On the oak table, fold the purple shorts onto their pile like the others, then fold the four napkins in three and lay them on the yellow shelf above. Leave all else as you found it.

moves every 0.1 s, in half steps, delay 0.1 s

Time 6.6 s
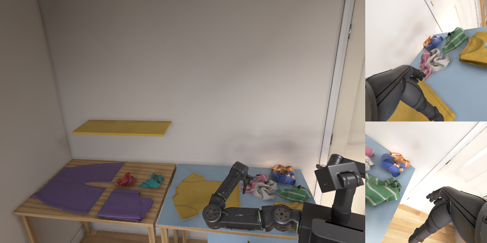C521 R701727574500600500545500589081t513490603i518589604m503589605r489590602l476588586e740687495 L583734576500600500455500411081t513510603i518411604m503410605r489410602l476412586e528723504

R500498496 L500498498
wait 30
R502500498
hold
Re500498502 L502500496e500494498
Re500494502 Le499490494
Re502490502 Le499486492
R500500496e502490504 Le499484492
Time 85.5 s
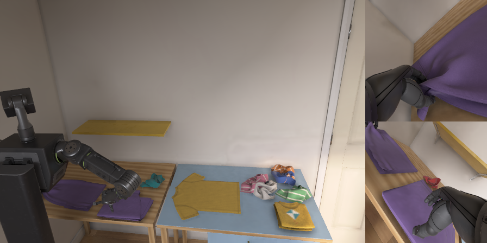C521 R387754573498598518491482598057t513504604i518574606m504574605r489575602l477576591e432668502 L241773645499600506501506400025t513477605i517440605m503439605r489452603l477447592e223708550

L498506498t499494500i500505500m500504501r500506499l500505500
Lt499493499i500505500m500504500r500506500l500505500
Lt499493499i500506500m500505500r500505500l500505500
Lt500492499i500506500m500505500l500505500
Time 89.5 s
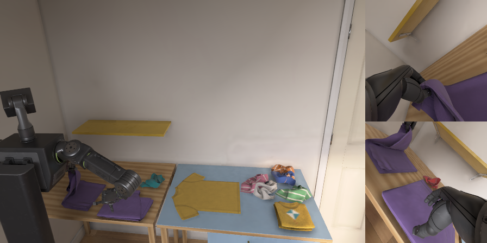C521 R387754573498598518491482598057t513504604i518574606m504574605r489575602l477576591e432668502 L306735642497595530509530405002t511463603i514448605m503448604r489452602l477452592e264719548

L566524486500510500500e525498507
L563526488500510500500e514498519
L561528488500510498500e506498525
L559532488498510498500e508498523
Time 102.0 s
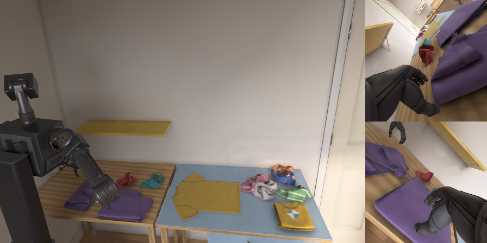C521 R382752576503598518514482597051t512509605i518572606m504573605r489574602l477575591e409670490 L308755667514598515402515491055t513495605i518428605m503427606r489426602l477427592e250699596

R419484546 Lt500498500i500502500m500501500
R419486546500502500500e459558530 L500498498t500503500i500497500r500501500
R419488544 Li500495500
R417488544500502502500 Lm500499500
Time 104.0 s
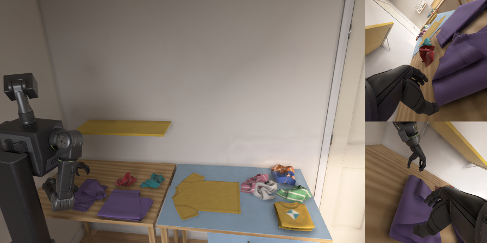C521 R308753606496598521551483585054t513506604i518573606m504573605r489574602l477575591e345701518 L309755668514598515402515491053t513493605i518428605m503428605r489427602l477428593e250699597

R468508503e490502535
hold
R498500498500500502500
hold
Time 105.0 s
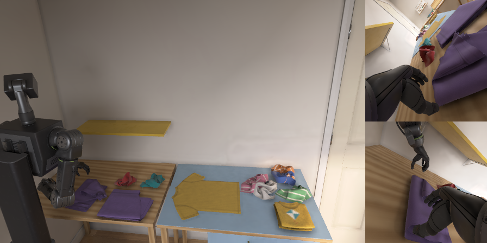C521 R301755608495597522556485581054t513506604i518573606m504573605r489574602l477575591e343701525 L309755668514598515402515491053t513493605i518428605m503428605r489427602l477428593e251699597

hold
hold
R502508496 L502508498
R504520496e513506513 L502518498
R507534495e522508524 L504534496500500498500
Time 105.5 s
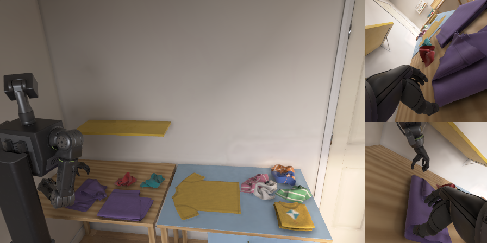C521 R301755608495597522556485581054t513506604i518573606m504573605r489574602l477575591e343701525 L310755668514598515402515491053t513493605i518428605m503428605r489427602l477428593e251699597

R509546495e527510531 L506544497
R509552493e525508535 L506552497
R509552493e523506536 L504552496
R509544493e519504532 L504544496
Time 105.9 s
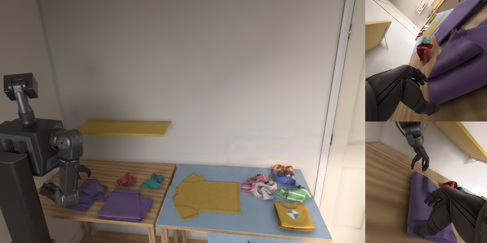C521 R302761607495597523556484581054t513506604i518573606m504573605r489574602l477575591e346703530 L310761668515598515402516491053t513493605i518428605m503428605r489427602l477428593e254699598

R507534495e514502523 L505534494
R505520494e507502515 L502518496
R502508496
hold
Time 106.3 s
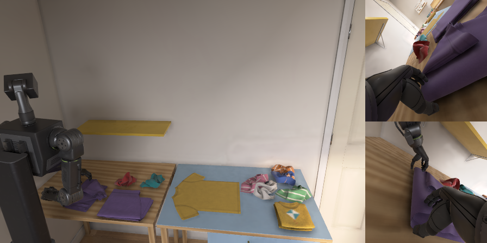C521 R303769607495597523556484581054t513506604i518573606m504573605r489574602l477575591e349703535 L311769668515598515402516491053t513493605i518428605m503428605r489427602l477428593e257698600

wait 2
L502500498
R502502500502500500500 L502502498
R500504500 L502504498
R500504500 L502504498
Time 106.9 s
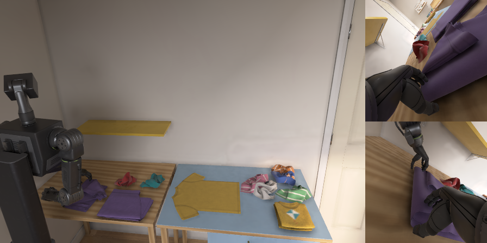C521 R303770607495597522556484581054t513506604i518573606m504573605r489574602l477575591e349703535 L311770668515598515402516491053t513493605i518428605m503428605r489427602l477428593e258698600

R500504498 L502504498
R502504498 L500504498
R502506500 L500504500
R500506500 L502504500
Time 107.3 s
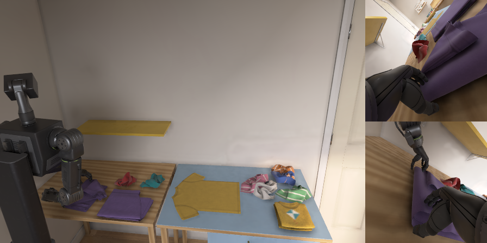C521 R303771607495597523556484581054t513506604i518573606m504573605r489574602l477575591e349703536 L311771668515598515402516491053t513493605i518428605m503428605r489427602l477428593e258698600

R500504500 L502504500
R500504500 L502504498
R500504500 L502504498
R500504498 L502504498
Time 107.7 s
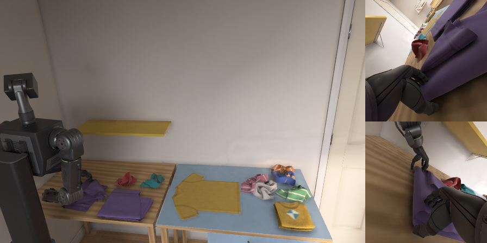C521 R303772607495597523556484581054t513506604i518573606m504573605r489574602l477575591e348703536 L311772668515598515402516491053t513493605i518428605m503428605r489427602l477428593e259698601

R500502498
hold
Ri500501500
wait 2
R502500500t500505500i500496500m500495500r500495500l500493500 Lt500495500i500505500m500505500r500505500l500501499
L502500498l500501499
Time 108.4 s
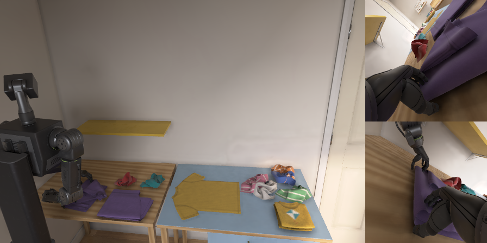C521 R303772607495597523556484581055t513506604i518573606m504573605r489574602l477575591e348703537 L311772668515598515402516491053t513493605i518428605m503428605r489427602l477428593e260698601

R504500502t500505500i500496500m500495500r500495500l500494500 L504500498i500505500m500505500r500505500l499500499
R504500502t500504500i500495500m500495500r500495500l500494500 Lt500496500i500505500m500505500r500505500l499498498
R504502502t500504500m500495500r500495500l500494500 L504500498t500496500i500505500m500505500r500505500
R504502502t500504500i500495500m500495500r500495500l500494500 L504500498t500496500i500505500m500505500r500505500
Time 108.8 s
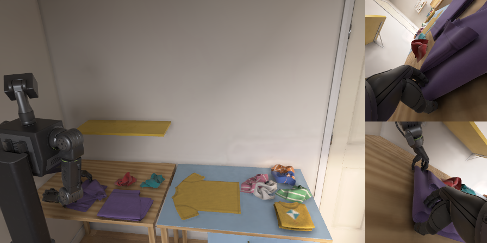C521 R303772608495597523556484581046t513510605i517569606m504568605r489568602l477568591e348703537 L312773668515598515402516491044t513489605i518432605m503433605r489433602l478432593e260698602

R504502502t500504500i500495500m500495500r500495500l500494500 L504500498t500496500i500505500m500505500r500506500l500503500
R504502502t500504500i500495500m500495500r500495500l500494500 L504500498t500496500i500505500m500505500r500506500l500506500
Rt500504500i500494500m500495500r500495500l500495500 L504500498t500496500i500505500m500505500r500506500
R502504502t500505500i500494500m500495500r500495500l500495500 L504502498t500495500i500506500m500505500r500506500l500504500
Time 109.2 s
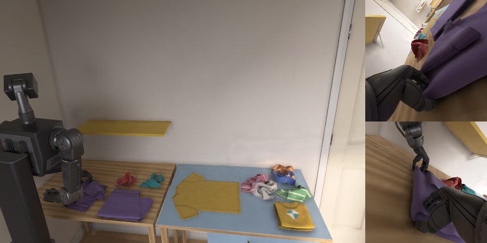C521 R304773609495597523556484581036t513514605i517564606m504563605r489562602l477559591e348703538 L312773668515598515402516491035t513485605i518437606m503439605r489440602l477432592e260698602

R502504502t500505500i500493500m500495500r500495500l500495500 L504502498t500495500i500506500m500505500r500506500l500505500
R504502502t500505500i500493500m500495500r500495500l500495500 L504502498t500495500i500507500m500505500r500506500l500505500
Rt500506500i500492499m500495500r500495500l500495500 L504504500t500494500i500508500m500506500r500506500l500505500
R502504500t501506500i500491499m499495500r500495500l500495500 L504504500t500493499i500509499m500506499r500506500l500505500
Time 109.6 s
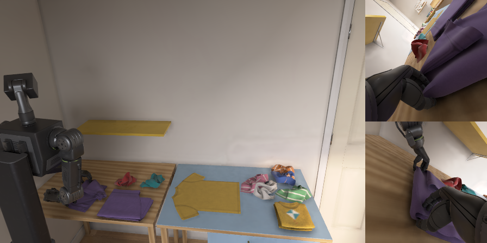C521 R304773609495597523556483581027t512518605i518559606m504558605r489555602l476552592e348703538 L313773668515598515402516491026t512482605i518441606m503445606r489448603l477439592e261697602

R502504500t501507500i500492500m499494500r500495500l500495500 Lt500492500i500504499m500506500r500506500l500505500
Rt501507500i500493500r500494500l501495500 Lt500497499m500506499r500506500l500505500
Rt500507499i500491499m500499499r500494500l501495500 Lm500506499r500506499l500505500
R500506498t500508499i500490498r500494500l500495500 L500502498m500507499r500506499l500505500
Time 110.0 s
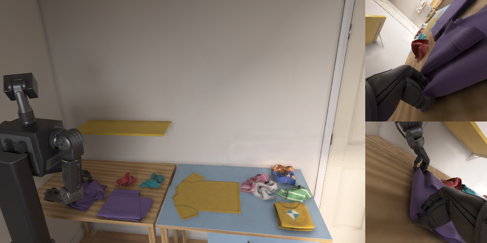C521 R304772610495597524556483581017t512524605i518552607m503554606r489549603l476546592e349703538 L314773668515598515402517491021t512480605i518443606m503450606r489456603l477446592e262697603

Rt500508499i500495498r500494500l500495500 Lt501490498i500506498m500503498r500497500l500506500
Rr500493499l500497500 Lt502475492i499513496m501506496
Rt502510497i499490497m500499500r501499499l500504500 L498504500t504463484i499519493m501509495
Rt504524490i499482494m500495499 Lt505464482i499520492m501510495
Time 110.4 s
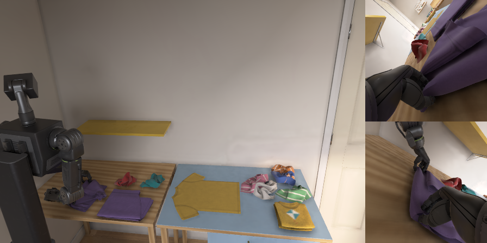C521 R304773610495597524556483581012t512528605i518551606m503554605r488544603l477540592e349703538 L314773668515598515402517491013t513475604i518447605m503453605r489456602l476452592e261697602

R500504496t506535480i498475489m500491496 Lm500511495
Rt506536478i497474487m500491496r501494497 Li500518492m500512494r500502499l500501500
Rt505532480i496473487 Lt505470482i501519492m500513494r500503499l500502500
Lm501514494l500503500
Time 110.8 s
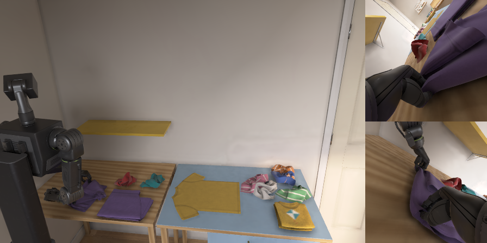C521 R304772610495597524556483581001t513536603i519550607m503550603r489546603l476545592e349703538 L313773668515598515402517491004t513468602i514450604m503452605r489455603l476453592e261697602

Rm501493497l500499500 Lt504470482
Ri496472487m501492497 Lt502469482m502513494r501503500l501502500
Rt505531480 Lt502468481
Rt505532480i496472487 Lt502467481i494518492r500503500l500501500
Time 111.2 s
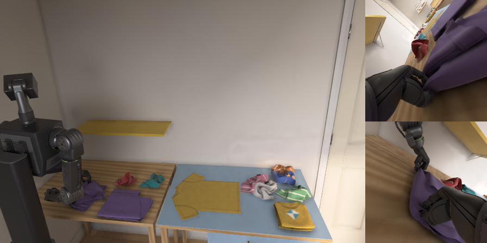C521 R304772610495597524556483581001t513536603i519550607m504550604r489544602l476544592e349703538 L314772669515598515402516491002t517469603i522452604m502455605r489457602l477456592e261697602

Ri496472487m500492497l501499500 Lm503512494l500502500
Ri496471486 Lm503512494
Lt501466480i495520491m503513494r500503499l500502500
Rt506533479m501491496l500499500
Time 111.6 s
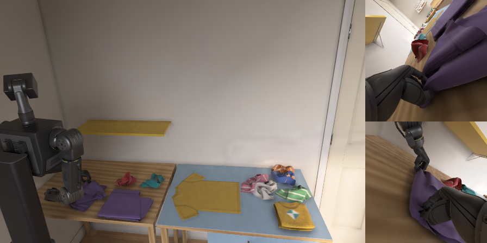C521 R304772610495597524556483581001t513536603i519549607m503550604r490544602l477544592e349703538 L313772668515598515402516491002t517469603i521452605m502456606r489458603l477458592e261697602

Lt501466480
Li497521490m500513493
Lt501465479
Li498521490m500514493l500501500
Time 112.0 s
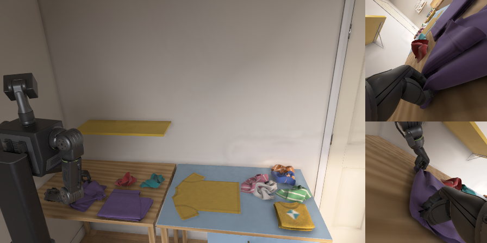C521 R304772610495597524556483581001t513536603i519549607m504550604r490543602l477543592e349703538 L313772668515598515402516491002t517468604i518452605m504457606r489460602l476459592e261697602

Li497521490r501502500
hold
hold
R502500498 L500500498t502463478
R504494498e512502503 L500492498500498500500
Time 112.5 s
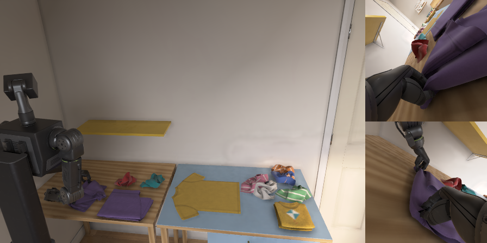C521 R304772610495597524556483581001t513536603i519549607m504550604r490543602l477543592e349703538 L314772668515598515402517491002t517469604i519453605m504457606r489461603l476460592e261697602

R506484497498498500500e525504507 L502482498500496500500m500514492
R510472497498496500500 L502470500i497522490
R513462495500494500500 L502460498500494500500
R515454495500494498500 L502452498500494498500i497522489
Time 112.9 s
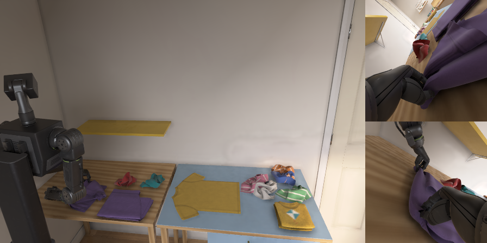C521 R305771610495597523556484581001t513536603i519549607m504550604r490541601l477543592e352704539 L314771669515598515402517490002t517469604i519453605m504457606r489461603l476460592e260698600

R498508498500502500500 L504494496500500500500t501463478i498523488m501515492
hold
R492524499 L502496498
Lt502462477
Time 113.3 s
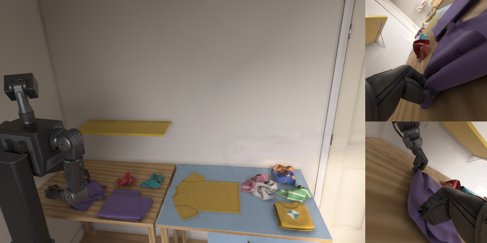C521 R306769610495597523555484582001t513536603i519549607m504550604r490540600l477543592e353704538 L313770669515598516402516490001t517469604i518452606m503458607r489461603l476460592e259698600

L500498498i498524488
L504496496
hold
L506494497m502516491
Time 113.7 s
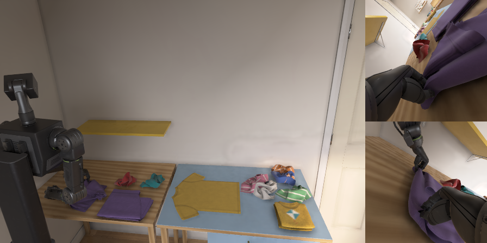C521 R306769610495597523555484582001t513536603i519549607m504550604r490540600l477543592e352704538 L312770669514598516402516490001t517468605i518452606m503458607r489461603l476460592e259698600

L504498498500500500500
hold
L502498498t502462476i498525488
hold
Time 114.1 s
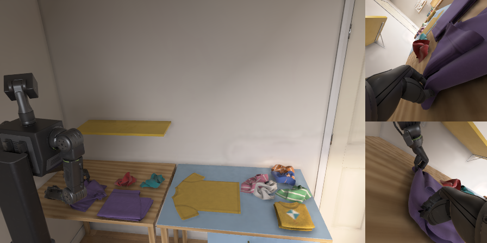C521 R306769610495597523555484582001t513536603i519549607m504550604r490540600l477543592e352704538 L312770669514598516402516491000t517468605i517452606m502458607r490462602l476460592e259698601

Lm503515491
Lt501462476
hold
hold
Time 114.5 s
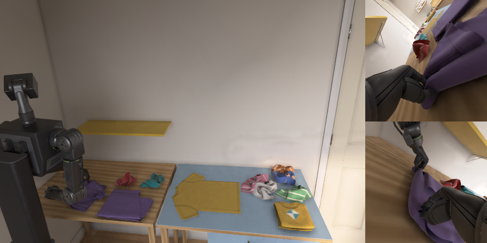C521 R306769610495597523555484582001t513536603i519549607m504550604r490540600l477543592e352704538 L312770669514598516402516491000t518468605i518452606m502458607r490462602l476460592e259698600

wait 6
R502496498t505531482i497473488m500492497 L502494498t500464479i498523489m503514492
R504494498t504526486i497476490m499493498e509500507 L502490498t499469484i498520491m502512493
R506488497500498500500t503523489i497478491m499494498r500501501e516502506 L504484498500498500500t498473487i498518492m502511494
R506484497t503521490i498480492l500499500 L504482498t498475489i499517493m502510494
R508478497t502520492i497481493m501495498 L504478496t497477490i497515494m500510495
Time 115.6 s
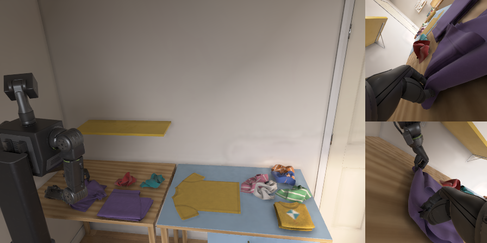C521 R306768610495597523555484582001t513535604i519548607m503550605r490540600l477543592e354704539 L313769669514598516402516491001t519469605i520453606m504458607r490462602l476460592e258698600

R508476497500498500500t502519492i497482493e508502483 L504474496500498500500t495477491i493512495
R510474497500498498500t503518492e506502479 L506472497500496498500t495477491
R510474497500496498500t502518493i496484494l500499500e502500476 L506472499t496479492m503508496
R510474497i493488495e504500476 L504474498
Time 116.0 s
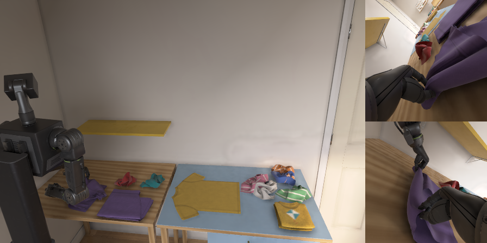C521 R307764610495597522554484583000t512534604i524544606m504550605r490541601l477542592e356704536 L313765668514598516402516489002t518470605i518452606m501459607r490462602l476460592e257699598

R510474497t503517493e504500478 L504472498500498498500
R510474497500498498500l500499500e506500482 L504472498t497480492
R510474497 L506472499500496500500
R510476497502496498500t505516494i497488495 L504476498i499512496
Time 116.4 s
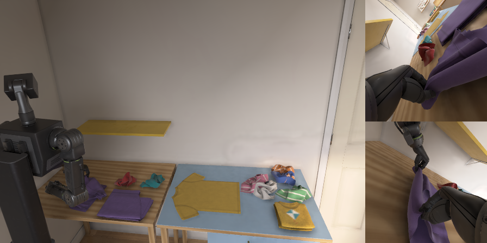C521 R309760610495597522553484584000t509535604i519543606m504550605r490541601l477541592e356704533 L314760668515598516402517488002t518470605i517453606m505459607r490462602l476460592e255699597

R508478497t505515494e504500482 L504478498
R506482497e496498480 L504482498500498498500t496480493
R504488496e490498481 L504486498
hold
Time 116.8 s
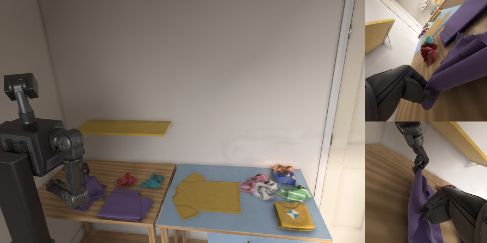C521 R311756610495597523551483584000t508536604i517544606m504550605r490541601l477540592e357704530 L315756669515598516402517486002t518470606i517453607m505459607r490462602l476460592e254700596

R502496498500500500500 Lm499507496
L500496498
hold
hold
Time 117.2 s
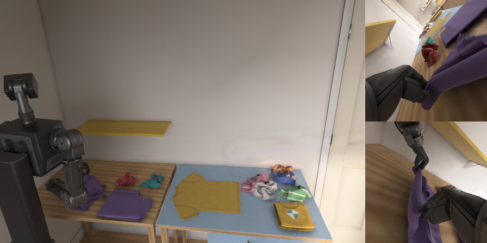C521 R311755610495597522551483584000t508536604i517544606m504550605r490541601l477540592e356704529 L315755669515597516403518486002t518470606i516453607m503459607r490462602l476460592e254700596

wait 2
R502494496 L502492498
R506488497500498498500 L504486498
R515478495498496498500 L508478499500498498500
R520472496498496496500 L510470499500496496500
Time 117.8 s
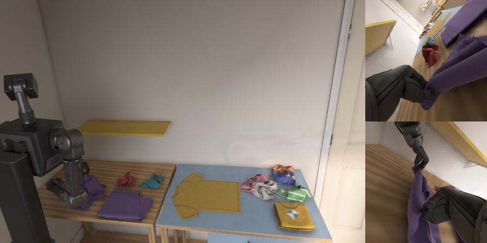C521 R311755610495597522551483585000t508536604i517544606m504550605r490541601l477540592e357704528 L315755668515597516403518485002t518470606i516453607m502459607r490462602l476460592e254700596

R524464498498494496500e512498481 L514464499500494496500
R528460499501494494500e505498474 L516458500501492494500
R530458499501494494500e509498475 L516456500499492494500
R530458499501494494500e514498483 L514456499499492494500
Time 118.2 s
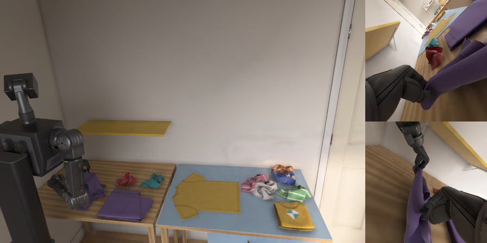C521 R315749610497598521547483586000t508536604i517544606m504550605r490541601l477540592e359704525 L317749669517597517404520482002t518470606i516453607m502459607r490462602l476460592e254700595

R530456501501494494500e510498483 L512456501501492494500
R530458501501492494500e502496478 L512458501501490494500
R530458501501492492500 L510458501501490492500
R530458501501492492500 L508456501501490492500
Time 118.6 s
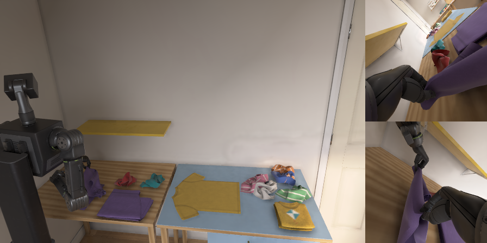C521 R321741610499598521543481588000t508536604i517544606m504550605r490541601l477540592e361704522 L319741669520596518405523477002t518470606i516453607m502459607r490462602l476460592e254701593

R530458501501492492500 L508456501501490492500
R528458503503492492500 L508458501501490494500
R528458503503492492500e509498493 L506458501501488494500
R528458505501492492500e499498488 L504460500501488492500e494500495
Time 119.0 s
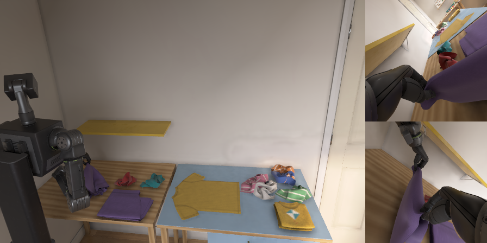C521 R326734611503597522538478590000t508536604i517544606m504550605r490541601l477540592e364703521 L321734670523595519408528472002t518470606i516453607m502459607r490462602l476460592e254701592

R528460503501492492500e501498490 L502458500501488492500e486498501
R528460505503492492500 L502458500501488492500e486498501
R528460505503490492500 L502458502501488492500
R529460507503490492500 L502458502503488492500
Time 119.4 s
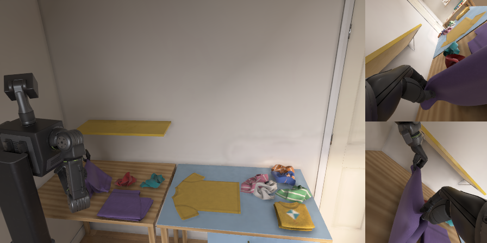C521 R331727612506597523532476592000t508536604i517544606m504550605r490541601l477540592e365703519 L321727670525594522412532465002t517470606i516453607m502459607r490462602l476460592e253701591

R529460507503490492500 L500460502503488492500
R529460507503490492500e514500503 L500460500503488492500
R527460507503488492500e504500496 L498460498503486492500
R527460509503488492500e504500498 L496460498503486492500e499502492
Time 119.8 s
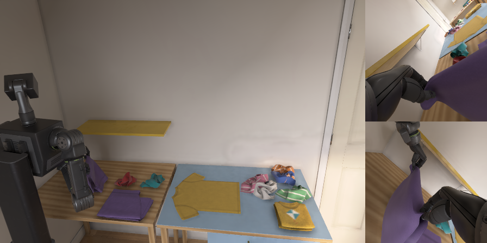C521 R336720614509596525525473593000t508536604i517544606m504550605r490541601l477540592e369703520 L322720671528593525416536459002t517470606i516453607m502459607r490462602l476460592e253701590

R527460509505488492500e502500498 L496460500503486492500e488498497
R529462511505488492500e502500498 L496460500503486492500e488498497
R529462511505488492500e506500503 L496460500505486490500
R529462511505488492500e506500505 L494462497505484490500
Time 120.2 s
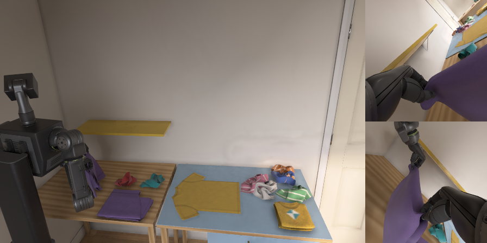C521 R340714616511596528518471594000t508536604i517544606m504550605r490541601l477540592e369703520 L321714671529591528421540453002t517470606i516453607m502459607r490462602l476460592e252702588

R529460511507488493500e504500504 L492462497505484492500e499504486
R529462513507488493500e511500509 L492462495505484492500e491500491
R525466513507488493500e521500516 L492464497505486492500e493500493
R523470512505490492500 L492468497505486492500e501502490
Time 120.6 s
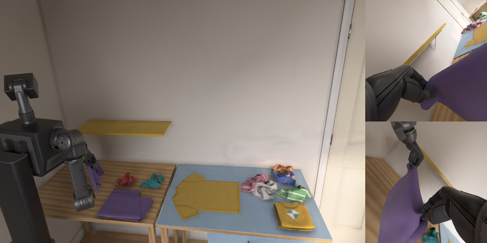C521 R346707619513594532508467594000t508536604i517544606m504550605r490541601l477540592e370703521 L320707672531589534429546447002t517470606i516453607m502459607r490462602l476460592e252702586

R519476510505492494500 L494476497505488494500e501502490
R513482507504494496500 L496482496e496500496
R508488503502496498500 L498488496502496498500e494500499
hold
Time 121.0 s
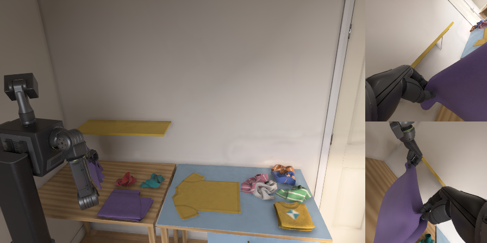C521 R350702621514592535502464593000t508536604i517544606m504550605r490541601l477540592e375703524 L319702672531587539434549443002t517470606i516453607m502459607r490462602l476460592e251702584

hold
hold
hold
hold
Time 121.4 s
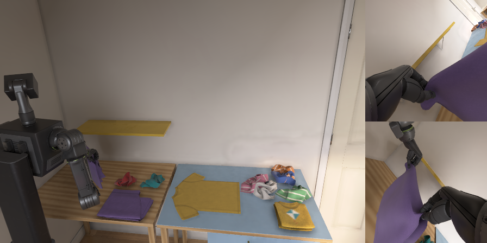C521 R350702622514592536501464593000t508536604i517544606m504550605r490541601l477540592e375703524 L319702671531586539435550443002t517470606i516453607m502459607r490462602l476460592e251702584

hold
hold
hold
hold
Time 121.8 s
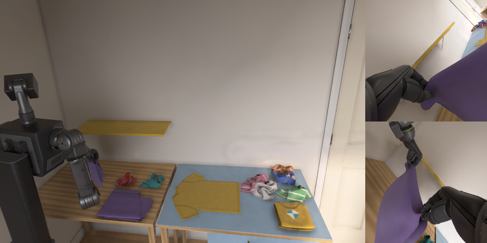C521 R350702622514592536501464593000t508536604i517544606m504550605r490541601l477540592e375703524 L319702671531586539435550443002t517470606i516453607m502459607r490462602l476460592e251702584

hold
hold
hold
hold
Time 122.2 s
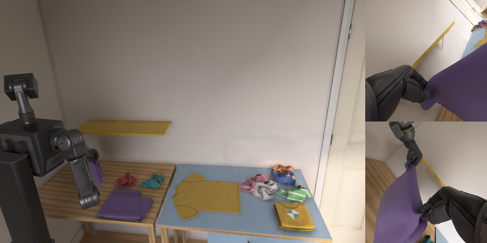C521 R350702622514592536501464593000t508536604i517544606m504550605r490541601l477540592e375703524 L319702671531586539435550443002t517470606i516453607m502459607r490462602l476460592e251702584

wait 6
B499495502
B496486506
B493476510
B491467513
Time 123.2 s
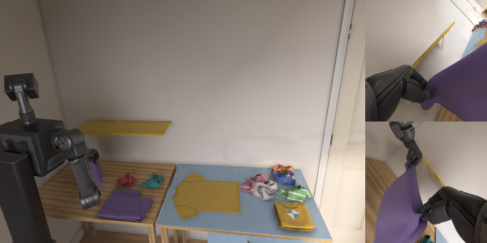C521 R351702621514592535499464593000t508536604i517544606m504550605r490541601l477540592e378703523 L319702670531586539436550442002t517470606i516453607m502459607r490462602l476460592e253702582

B488459516
R505498494 B486451520
L500498498 B485445523
B484440525
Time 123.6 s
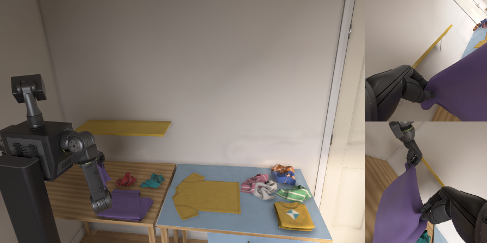C521 R364702611512592536495464593000t508536604i517544606m504550605r490541601l477540592e393703516 L329702658529586541439550439002t517470606i516453607m502459607r490462602l476460592e265702569

B483436526
B483434526
B482434526
B482436526
